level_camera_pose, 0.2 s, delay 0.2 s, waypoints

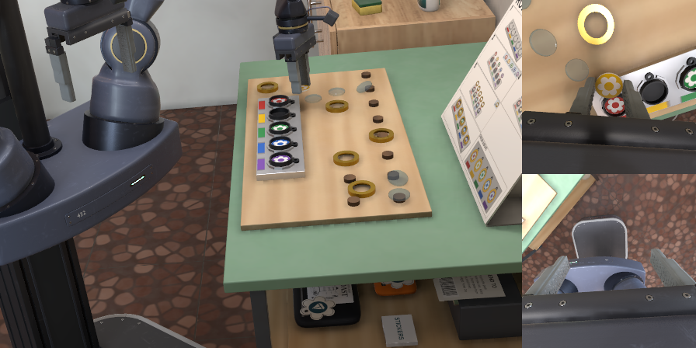R -281 450 1134, 0 100 0, -62 0 -78, 110. L 21 713 1660, 5 99 -9, -43 -5 -90, 36. Camera 1583, -5 49 87, 100 9 0
R430612534500600500438500422110 L505678665505599491457495410036

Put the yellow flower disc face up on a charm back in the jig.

R430612534500600500437500423110 L494680651501600499478499402033
